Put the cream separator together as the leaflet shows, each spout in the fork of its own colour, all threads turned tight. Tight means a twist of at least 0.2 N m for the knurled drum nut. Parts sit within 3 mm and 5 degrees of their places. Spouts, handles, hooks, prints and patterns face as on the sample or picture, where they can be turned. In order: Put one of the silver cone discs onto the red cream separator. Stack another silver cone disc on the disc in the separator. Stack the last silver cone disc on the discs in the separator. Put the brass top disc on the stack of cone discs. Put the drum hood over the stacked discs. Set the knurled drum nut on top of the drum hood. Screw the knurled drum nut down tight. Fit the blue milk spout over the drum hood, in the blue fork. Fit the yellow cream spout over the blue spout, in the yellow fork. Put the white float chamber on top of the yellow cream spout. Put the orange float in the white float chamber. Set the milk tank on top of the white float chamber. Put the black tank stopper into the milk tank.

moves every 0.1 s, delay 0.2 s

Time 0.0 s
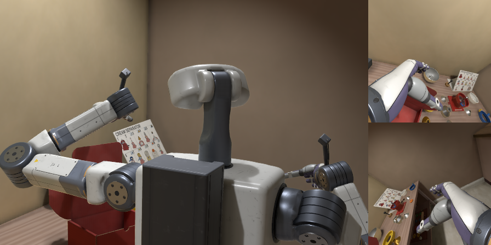C510 R589609642433532567572506569096t515488623i521606624m504606625r487607622l472604602e626655541 L444576673522546586597499476096t515512623i521394624m504394625r487393622l472396602e394596597

hold
R500499500 L500499500
R500495500e500494500 L500494500e500494500
R500489500e500488500 L500488500e500489500
R500483500e500482499 L500483500e500483500
R500479500e500479500 L500479500e500479500
R500474500e500476503 L500475500e500474500
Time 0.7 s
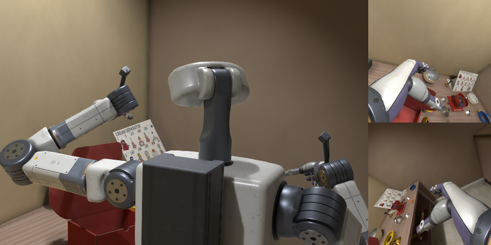C510 R589607642433532567572506569096t515488623i521606624m504606625r487607622l472604602e626652541 L444573674522546586597499476096t515512623i521394624m504394625r487393622l472396602e394594597

R500473500e501476504 L500473500e500473500
R500475500e501477502 L500476500e500475500
R500478500e500478500 L500478500e500478500
R500479500e500478499 L500479500e500479500
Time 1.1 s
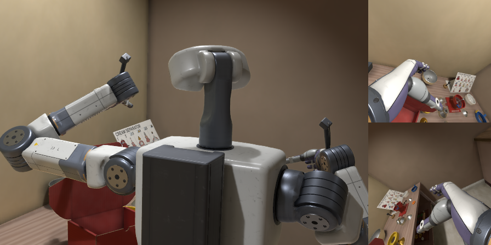C510 R589596642433532567572506569096t515488623i521606624m504606625r487607622l472604602e626641542 L444562674522546586597498476096t515512623i521394624m504394625r487393622l472396602e394581597

R500478500e500479500 L500478500e500478500
R500479500e500479500 L500479500e500479500
R500479500e500480500 L500479500e500479500
R500480500e500480499 L500480500e500480500
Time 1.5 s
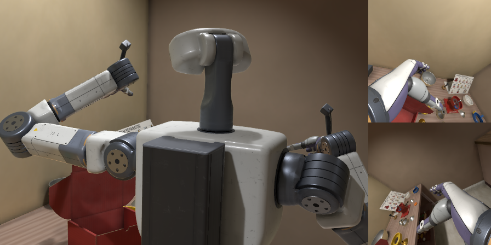C510 R589587642433532567572506569096t515488623i521606624m504606625r487607622l472604602e626634542 L444554674522546586597498476096t515512623i521394624m504394625r487393622l472396602e394574597

R500479500e500479500 L500479500e500479500
R500479500e500479500 L500479500e500479500
R500479500e500479500 L500478500e500479500
R500480500e500480499 L500480500e500480500
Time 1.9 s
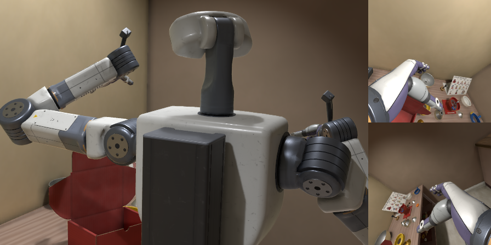C510 R589579642433532567572506569096t515488623i521606624m504606625r487607622l472604602e626625542 L444545674522546586597499476096t515512623i521394624m504394625r487393622l472396602e394566597

R500480500e499480499 L500481500e500481500
R500479500e500479499 L500480500e500480500
R500478500e500478500 L500478500e500478500
R500479500e500478500 L500478500e500478500
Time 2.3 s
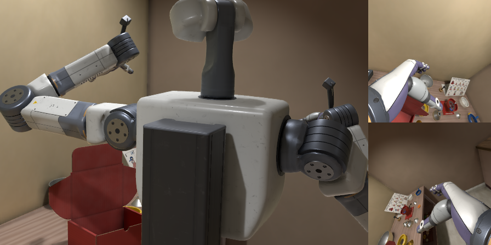C510 R589570642433532567572506569096t515488623i521606624m504606625r487607622l472604602e626616542 L444536674522546586597498476096t515512623i521394624m504394625r487393622l472396602e394557597

R500482500e499480498 L500481500e500481500
R500486500e499483496 L500486500e500487500
R500492500e499490497 L500493500
hold
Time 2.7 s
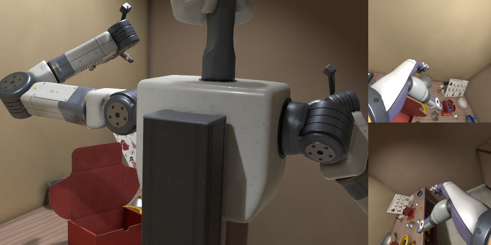C510 R589561642433532567572506569096t515488623i521606624m504606625r487607622l472604602e626607542 L444528674522546586597498476096t515512623i521394624m504394625r487393622l472396602e394548597

L500500500
hold
hold
L500499500
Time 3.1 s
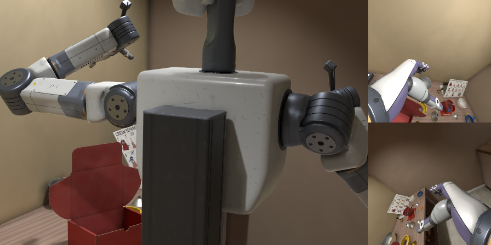C510 R589560642433532567572506569096t515488623i521606624m504606625r487607622l472604602e626605541 L444526673522546586597498476096t515512623i521394624m504394625r487393622l472396602e394547597

hold
B501500502
B502500507
B504500512
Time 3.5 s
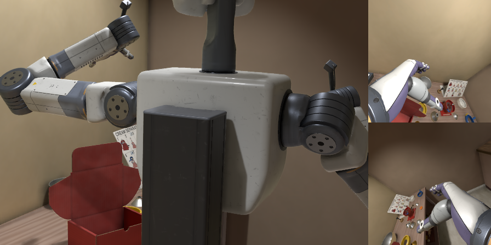C510 R589559642433532567572506569096t515488623i521606624m504606625r487607622l472604602e626605541 L444526673522546586597499476096t515512623i521394624m504394625r487393622l472396602e394546597

B506500517
B508500523
B510499528
B512499532
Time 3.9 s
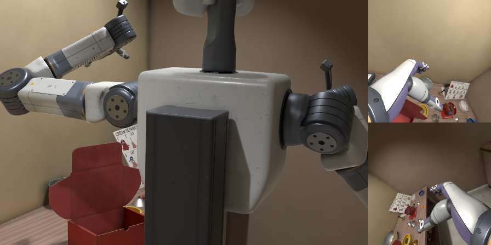C510 R585559646431532565570506571096t515488623i521606624m504606625r487607622l472604602e626605546 L440526672519546587598499479096t515512623i521394624m504394625r487393622l472396602e392546595

B515499537
B517498542
B520498547
B522496551
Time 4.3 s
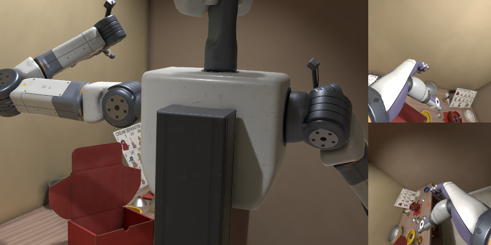C510 R575559657425532558563506578096t515488623i521606624m504606625r487607622l472604602e625605562 L427526669511546588599499488096t515512623i521394624m504394625r487393622l472396602e388547587

B525494554
B528493558
B531491563
B533489566
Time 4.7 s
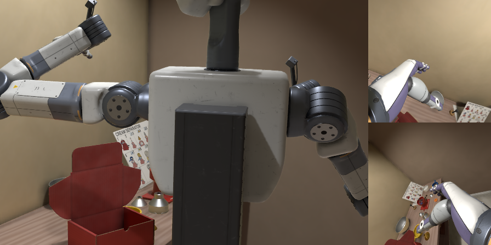C510 R556559675416532544548506587096t515488623i521606624m504606625r487607622l472604602e621605594 L408526662496546589600498506096t515512623i521394624m504394625r487393622l472396602e383547572

B535486569
B537482572
B539479575
B541476577
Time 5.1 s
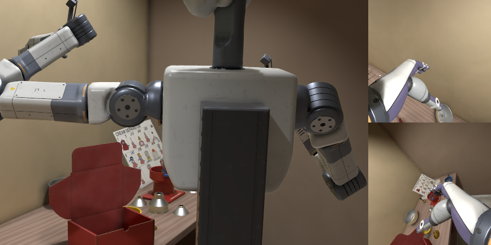C510 R533559694409532526529506595096t515488623i521606624m504606625r487607622l472604602e614605629 L391526650478546586597498526096t515512623i521394624m504394625r487393622l472396602e386547557

B542471580
B541467581
B541464583
B539461584
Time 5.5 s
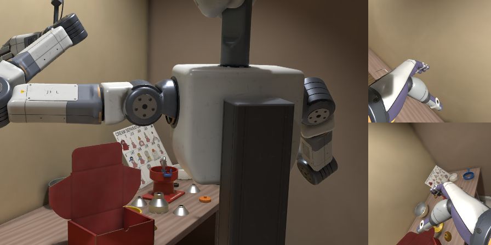C510 R511559708405532507509506599096t515488623i521606624m504606625r487607622l472604602e605605657 L381526637461546579589498545096t515512623i521394624m504394625r487393622l472396602e394547546

B537457584
B535454585
B533451586
B530449587
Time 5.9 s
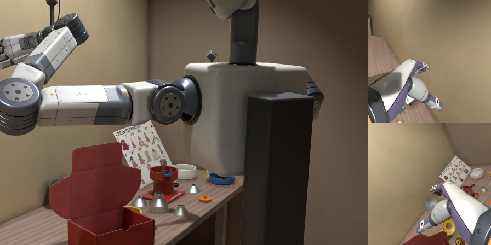C510 R485559720407532482484506598096t515488623i521606624m504606625r487607622l472604602e590605694 L378526617442546567575498566096t515512623i521394624m504394625r487393622l472396602e414547533

B525448585
B521447584
B518447584
B514449582
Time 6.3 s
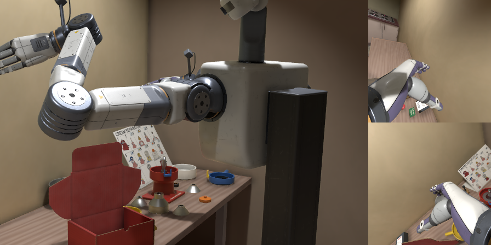C510 R464560723415532459459506591096t515488623i521606624m504606625r487607622l472604602e572605725 L387526596426546549555498584096t515512623i521394624m504394625r487393622l472396602e444547524

B510451580
B506452578
B503453578
B501457574
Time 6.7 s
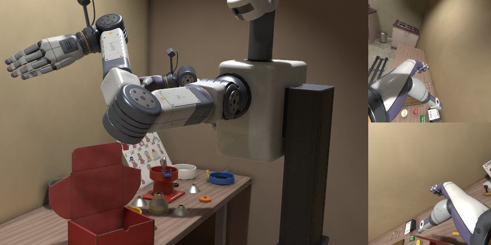C510 R448560716430532437435506576096t515488623i521606624m504606625r487607622l472604602e548605750 L409526573415546527529498596096t515512623i521394624m504394625r487393622l472396602e488547519

B499460572
B496463569
B494467564
B494470561
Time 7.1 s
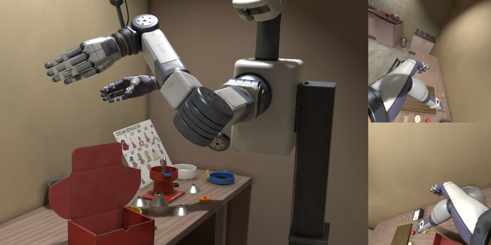C510 R441559706444532424421506561096t515488623i521606624m504606625r487607622l472604602e535605758 L432526558412546509510498600096t515512623i521394624m504394625r487393622l472396602e515547520

R501500499 B493474557
B493477554
B493480549
B493483544
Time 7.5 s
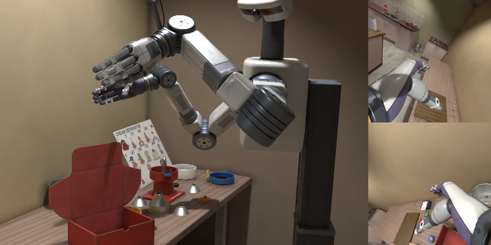C510 R439559692459532415411506545096t515488623i521606624m504606625r487607622l472604602e522605761 L458526545412546492491498600096t515512623i521394624m504394625r487393622l472396602e547547523

B494486540
B494488536
B494490531
B495492526
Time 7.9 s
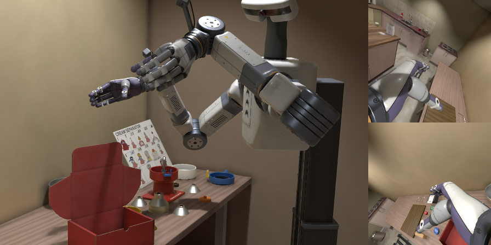C510 R440559679471532410406506532096t515488623i521606624m504606625r487607622l472604602e512605759 L479526537414546480477499597096t515512623i521394624m504394625r487393622l472396602e570547528

B497494521
B498495516
B498497510
B498499505
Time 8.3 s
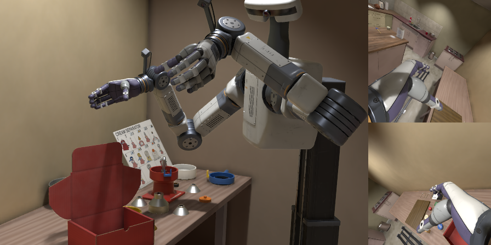C510 R442559671479532408403506524096t515488623i521606624m504606625r487607622l472604602e507605756 L492526532415546473469498595096t515512623i521394624m504394625r487393622l472396602e583546531

hold
hold
hold
hold
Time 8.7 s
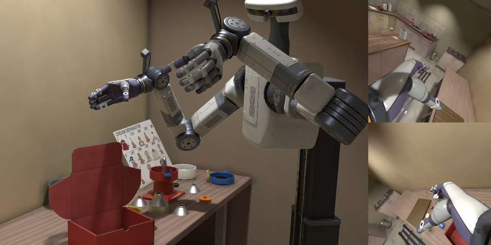C510 R442559669481532407403506523096t515488623i521606624m504606625r487607622l472604602e506605756 L496526531416546471467498594096t515512623i521394624m504394625r487393622l472396602e587546531

Rm500498500
Ri498500500m500481499r500489501l500498501
Ri496500500m500456485r500458494l502476507
Ri495500500m502445462r502437467l506446496
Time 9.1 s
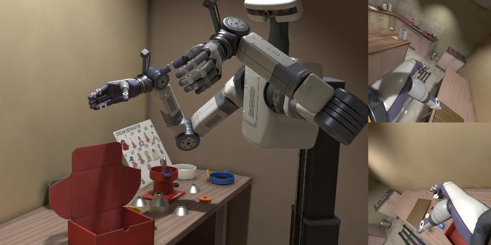C510 R442560669480532407403506523096t515488623i521606624m504606625r487607622l472604602e506605756 L495526531416546471467499594096t515512623i521394624m504394625r487393622l472396602e586546531

Rm502459456r503449448l507439468
Ri498500500m502482469r502477457l505461455
Rl501489465
Rm500499494r500500495l500500486
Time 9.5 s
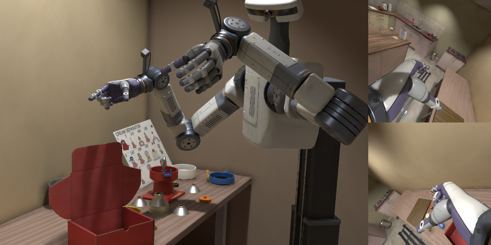C510 R442560669480532407403506523072t515488623i516604624m506545585r490540581l478541586e506605756 L495526531416546471467499594096t515512623i521394624m504394625r487393622l472396602e586546531

Rt500501500i500499500m500500495r500501495l500501493
R504500504500501500500t500512501i500489501
R509501510501503500500t500514501i500488501
R518502520503506499500t500515501i500485501
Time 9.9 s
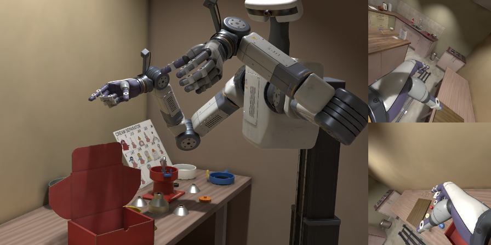C510 R442559669480532407403506523071t515488623i516605624m506543576r490540569l478538562e506605756 L495526531416546471467499594096t515512623i521394624m504394625r487393622l472396602e586546531

R527502530504509499500t500513500i500486500
R526506539505513498500t500513500i500487500
R517513544506515498500t500503500i500498500
R504521544507516497500t500514499i500488499m500500499r500500498l501501499
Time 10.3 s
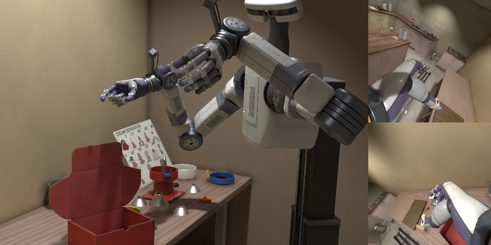C510 R450561679471536411406506533041t515508624i516584625m506543574r490540566l478539559e512606764 L495526531416546471467498594096t515512623i521394624m504394625r487393622l472396602e586546531

R494529542507516496500t500503500i500496500m500500501r500500499l501500500e526503523
R492536539506516496500t500503500m500500501r501500500e530504520
R495541536505515496500t501509499i501490499m500500499r500500499e534507517
R500543534505515496500t499500500i500501500m500501500r500500501e536509513
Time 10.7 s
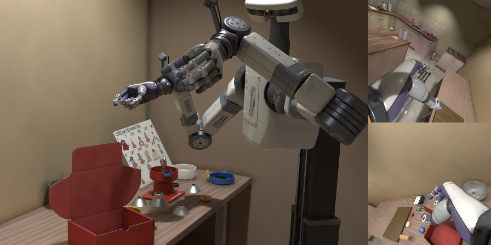C510 R451569696456544422414506552026t515518624i516575625m506543574r490540565l479539559e520607771 L495526531416546471467498594096t515512623i521394624m504394625r487393622l472396602e587546531

R503543534505515496500i499503500e537508511
R507542533505514496500t499495501m500500501r500500501e538507510
R510542533505514496500e539505509
R514542531505513496500t500499500e540505507
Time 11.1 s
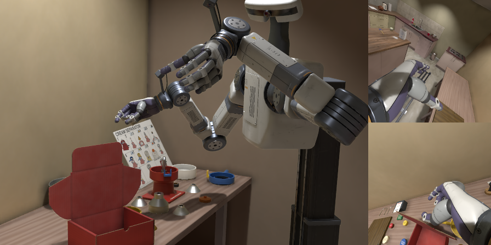C510 R449586711443552436428506569026t515519624i516575625m506544574r490540566l479539559e535610778 L495526531416546471467498594096t515512623i521394624m504394625r487393622l472396602e586546531

R519542529505513496500e541504504
R524542525504513496500e541504501
R528542521503513496500e542504497
R532541516503512496500e543504494
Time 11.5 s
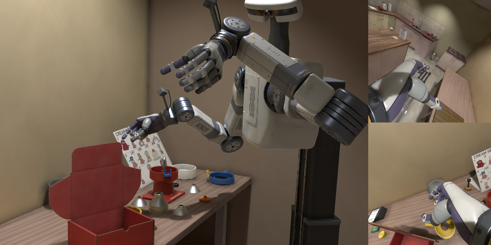C510 R455607726435560454445504583029t515516624i515577625m506544574r490540566l479539559e556612782 L495526531416546471467498594096t515512623i521394624m504394625r487393622l472396602e586546531

R535540513503511496500e543502492
R539538510502510496500e544499492
R542536509502509496500e545496492
R544532508502509496500e545491493
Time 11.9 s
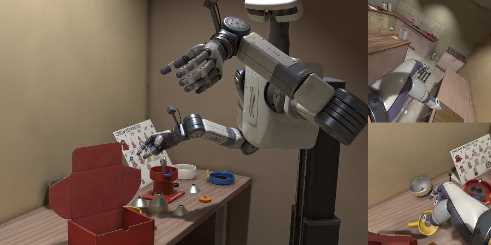C510 R467622733432565466458503591029t515516624i515577625m506544574r490540566l479539559e570613780 L495526531416546471467498594096t515512623i521394624m504394625r487393622l472396602e586546531

R546530508501508497500e545486495
R548527509501507497500e545480497
R549525510501506497500e544477498
R541530511501508497500e535482493
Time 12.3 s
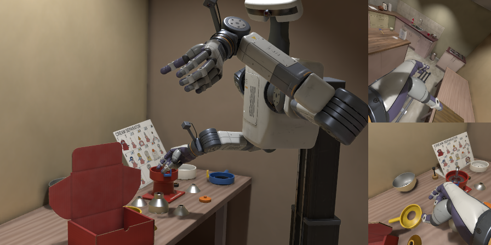C510 R488637738431569477471503596029t515516624i515577625m506544574r490540566l479539559e594607778 L495526531416546471467498594096t515512623i521394624m504394625r487393622l472396602e586546531

R528540513502510496500e521497486
R517546515502512495500e510508481
R513546515502512495500e504512481
R510537512501510496500
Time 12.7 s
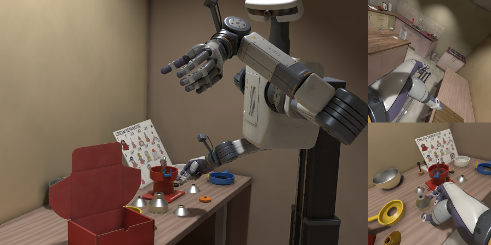C510 R503652744433573487483501598029t515516624i515577625m506544574r490540566l479539559e604604773 L496526531416546471467498594096t515512623i521394624m504394625r487393622l472396602e587546531

R507526508501507497500
R504514505501504498500
R502506502
hold
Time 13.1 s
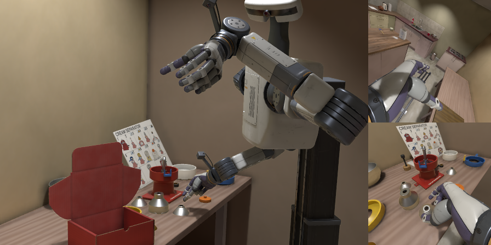C510 R506665749435576496495500600029t515516624i515577625m506544574r490540566l479539559e605607769 L495526531416546471467499594096t515512623i521394624m504394625r487393622l472396602e586546531

hold
R496505501t500505500i500496500
R493510501
R492513501499500499500i500495500
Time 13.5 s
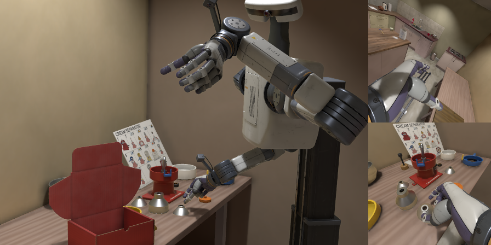C510 R507667749436576498496500600029t515516624i515577625m506544574r490540566l479539559e605608768 L495526531416546471467499594096t515512623i521394624m504394625r487393622l472396602e586546531

R494514501t500503500
R495513501t501509499i501492499m500500498r500500498l500501498e493505500
R497511500t500504500i500496500m500501500r499500500l500501500e494504500
Rt500504500i500496500m500500501r500500501l500500501
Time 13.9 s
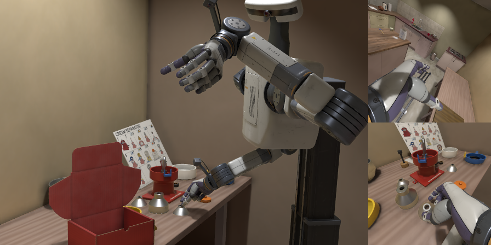C510 R504671750436577497496501600022t515521624i515573625m506543574r490540566l479539559e603610766 L495526531416546471467499594096t515512623i521394624m504394625r487393622l472396602e586546531

R500502500t500503500i500498500m500500501r500500501
Ri500497500
Rt500499500i500499500
Rt500504499i500496499r500500499l500500499
